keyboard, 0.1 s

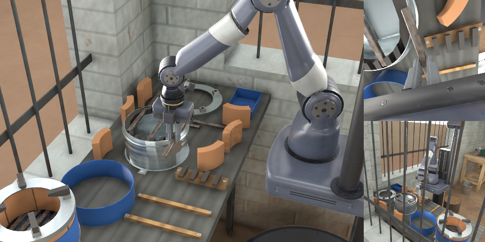R -39 922 1230, 0 100 -1, 95 -1 -32, 11. Base. Camera 1073, -1 57 82, 100 2 0

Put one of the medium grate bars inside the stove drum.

> a6 f2 w25 x11
